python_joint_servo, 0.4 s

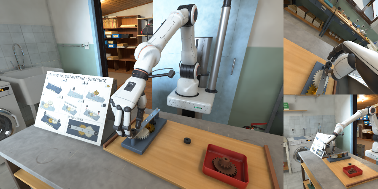R joints 7 18 101 -6 28 -9, 716 -54 970, 0 -1 -100, 100 -9 0, 42, tips 21 35 176, 34 98 178, 9 98 178, -14 58 88, -31 56 82. Torso joints 484. Base. Camera 1104 209 1306, -80 -46 -38, -49 87 -2
arm.servo_j([0.115, 0.317, 1.763, -0.111, 0.485, -0.156])
arm.gripper.move(0.042)
arm.move_thumb(0.021, 0.035, 0.176)
arm.move_index(0.034, 0.098, 0.178)
arm.move_middle(0.009, 0.098, 0.178)
arm.move_ring(-0.014, 0.058, 0.088)
arm.move_little(-0.031, 0.056, 0.082)
torso.move(0.484)
base.move(0.000, 0.000, 0.000)

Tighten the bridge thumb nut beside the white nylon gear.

arm.servo_j([0.189, 0.346, 1.722, 0.329, 0.585, -0.875])
arm.move_thumb(0.022, 0.035, 0.176)
arm.move_ring(-0.014, 0.058, 0.092)
arm.move_little(-0.030, 0.055, 0.085)
